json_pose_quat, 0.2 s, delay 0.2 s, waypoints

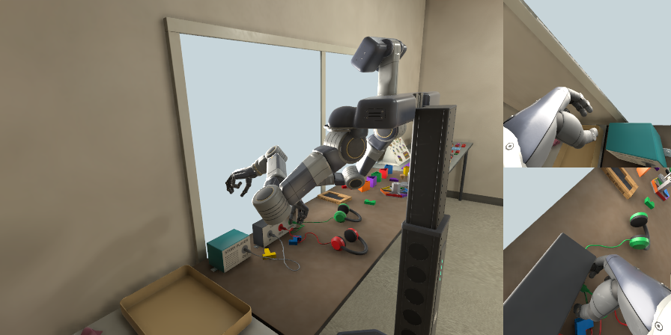R 495 -90 819, 1 35 -94, -4 -94 -35, 60, tips 15 9 124, 24 85 125, 7 85 125, -10 41 66, -22 39 59. L 521 288 1102, 30 17 -94, -82 -47 -34, 31, tips 15 -24 124, 24 -70 125, 6 -70 125, -10 -40 66, -21 -39 59. Base. Camera -293 1020 1489, 68 -69 -25, -72 -69 -7
{"right": {"position": [0.495, -0.090, 0.819], "rotation": [0.176, -0.984, 0.022, -0.004], "gripper": 0.060, "thumb": [0.015, 0.009, 0.124], "index": [0.024, 0.085, 0.125], "middle": [0.007, 0.085, 0.125], "ring": [-0.010, 0.041, 0.066], "little": [-0.022, 0.039, 0.059]}, "left": {"position": [0.521, 0.288, 1.102], "rotation": [0.149, -0.853, 0.493, -0.087], "gripper": 0.031, "thumb": [0.015, -0.024, 0.124], "index": [0.024, -0.070, 0.125], "middle": [0.006, -0.070, 0.125], "ring": [-0.010, -0.040, 0.066], "little": [-0.021, -0.039, 0.059]}, "base": [0.000, 0.000, 0.000]}

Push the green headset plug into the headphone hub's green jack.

{"right": {"position": [0.480, -0.103, 0.849], "rotation": [0.175, -0.984, 0.019, -0.003], "middle": [0.007, 0.086, 0.125], "little": [-0.021, 0.039, 0.059]}, "left": {"position": [0.522, 0.289, 1.101], "rotation": [0.148, -0.853, 0.492, -0.087], "thumb": [0.015, -0.023, 0.124], "index": [0.023, -0.070, 0.125]}}
